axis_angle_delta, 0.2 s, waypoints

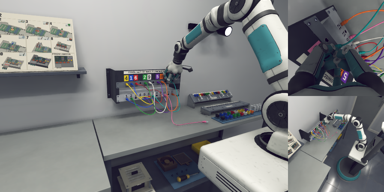R 774 -97 1132, 52 -11 -85, 6 99 -9, 17, tips 0 0 137, -14 5 114, 16 20 141, -9 22 142, 21 7 89. Base. Camera -106 509 1308, 88 -40 -27, -41 -91 2

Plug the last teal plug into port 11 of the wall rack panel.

position: 0.3 0.0 0.1; rotation: -0.10 -0.21 -0.97 1.0; gripper: 3.6; thumb: 0.0 -1.7 0.5; index: -0.5 0.1 -0.7; middle: 0.0 0.0 0.0; ring: -1.5 0.5 0.5; little: -0.1 -0.1 0.4
base: 0.0 0.0 0.0
